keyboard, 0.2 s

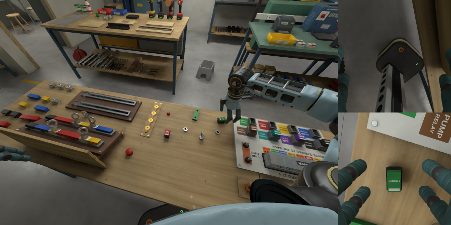R 296 502 402, 14 99 1, 5 0 -100, 62, tips 19 -39 131, 19 39 131, -19 39 131, -19 -39 131. L -460 365 86, 0 100 0, 51 0 86, 112, tips 19 66 131, 19 -66 131, -19 -66 131, -19 66 131. Base. Head -16 50. Camera 1448, 0 77 64, 100 0 0

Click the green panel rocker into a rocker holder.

R> f5
